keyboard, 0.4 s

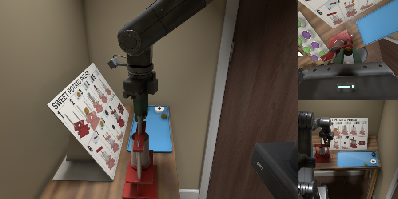R -23 291 515, 0 100 0, 39 0 92, 26. Base. Camera 498, 0 43 91, 100 0 0

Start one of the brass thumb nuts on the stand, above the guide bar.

> f10 x6
